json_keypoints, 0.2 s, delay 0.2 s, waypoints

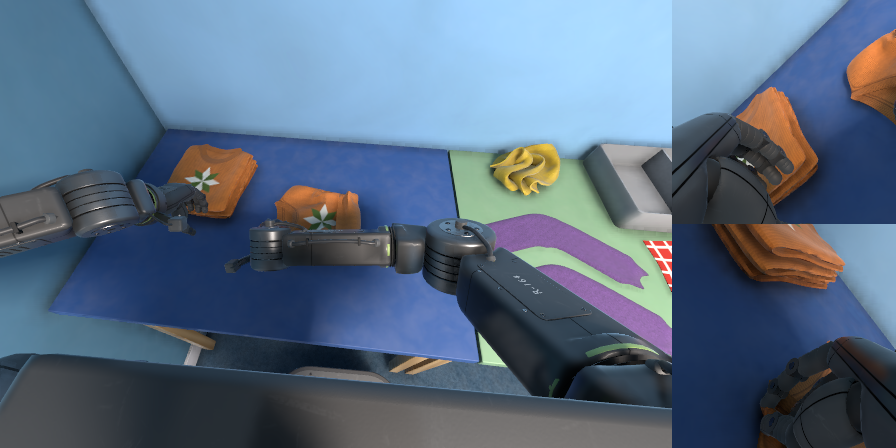R 416 177 792, 1 0 -100, 94 35 1, 0, tips 16 35 103, 23 47 104, 1 44 104, -11 43 102, -23 45 92. L 403 306 918, -1 0 -100, -100 2 1, 40, tips 12 -13 104, 18 -66 105, 4 -65 105, -11 -66 102, -23 -68 92. Base. Head 4 57. Camera 122 7 1376, 54 4 -84, 8 -100 0
{"right": {"points": [414.9, 177.2, 911.8, 406.4, 173.6, 791.8, 425.1, 180.5, 791.9], "thumb": [15.9, 35.4, 103.2], "index": [23.4, 47.4, 104.0], "middle": [0.9, 44.4, 103.8], "ring": [-10.8, 42.8, 102.3], "little": [-22.7, 45.0, 92.0]}, "left": {"points": [404.3, 306.5, 1037.5, 373.5, 307.0, 917.7, 433.4, 305.7, 917.3], "thumb": [12.4, -13.0, 104.3], "index": [17.6, -65.7, 105.4], "middle": [3.8, -65.3, 105.4], "ring": [-10.7, -65.9, 102.2], "little": [-22.9, -67.6, 91.6]}, "base": [0.0, 0.0, 0.000], "head": [0.078, 1.000]}

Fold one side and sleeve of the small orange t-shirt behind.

{"right": {"points": [414.7, 176.6, 909.9, 405.9, 172.9, 789.9, 424.6, 180.0, 789.9], "thumb": [17.8, 67.9, 81.8], "index": [16.7, 32.3, 97.2], "middle": [3.6, 34.7, 99.2], "ring": [-10.8, 42.8, 102.4], "little": [-22.6, 45.0, 92.0]}, "left": {"points": [404.2, 306.8, 1037.5, 373.2, 307.2, 917.7, 433.6, 305.9, 917.3], "thumb": [12.3, -13.1, 104.3], "ring": [-10.4, -66.1, 102.4], "little": [-22.9, -67.9, 91.8]}, "base": [0.0, 0.4, 0.000], "head": [0.074, 1.001]}
